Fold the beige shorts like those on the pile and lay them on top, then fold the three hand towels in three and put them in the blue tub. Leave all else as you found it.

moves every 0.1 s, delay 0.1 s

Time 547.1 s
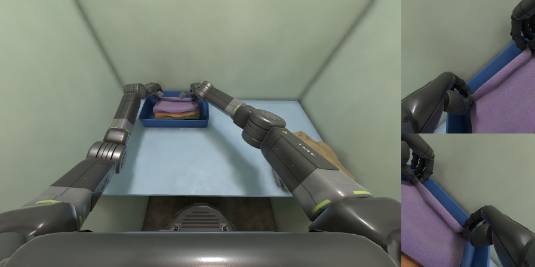C554 R489630409491595530473469591000t513544623i523558626m504559626r487550622l472553609e545578308 L437630409505595530483531406000t516455622i520441625m504441626r488447622l473445609e425599295 E500552

R501498499 L501498500
R501498500501500500500 L501498502501500500500
R501498502502501500500 L501498504
R502498502503501501500e498496502 L500499505501500499500
R502498502 L500498505501499499500
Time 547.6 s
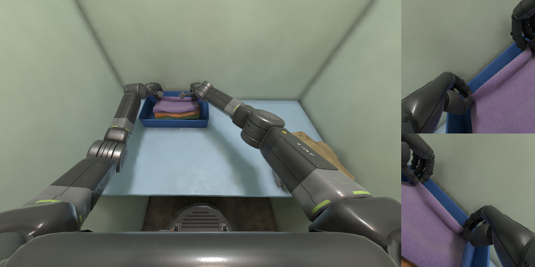C554 R489630410491595531474468591000t513544623i523558626m504559626r487550622l472553609e544578308 L437630411505595531483531407000t516455622i520441625m504441626r488447622l473445609e425598296 E500552

R503498502502500501500 L501499504
R501499501 L501498502501500500500
R501498501502500500500 L501498501
hold
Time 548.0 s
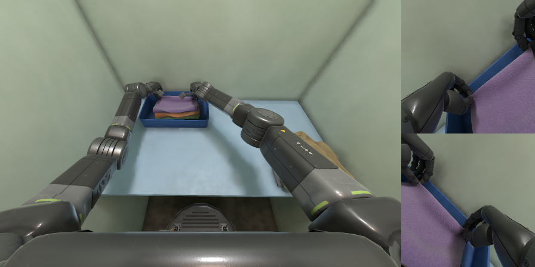C554 R489630411490594533474465590000t513544623i523558626m504559626r487550622l472553609e543577308 L437630413506595532484532407000t516455622i520441625m504441626r488447622l473445609e426597297 E500552

hold
R502499498
hold
hold
